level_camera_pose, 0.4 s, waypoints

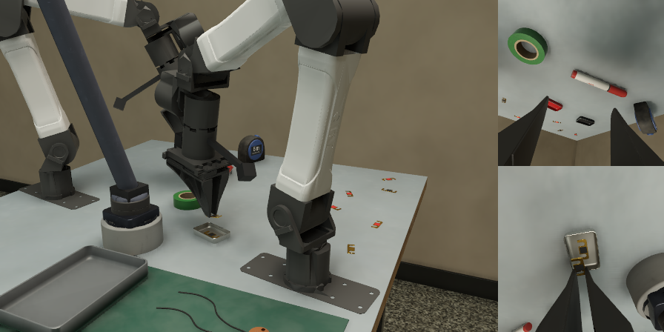R -65 327 765, -11 98 13, -69 1 -72, 11. L -142 249 1004, 44 90 -2, 0 2 100, 75. Camera 1173, 0 31 95, 100 0 0
R484582441489598513431501428011 L464562501544590498500502600075

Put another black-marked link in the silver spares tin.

R483583439491599513428502430009 L464562501544590499499502600075
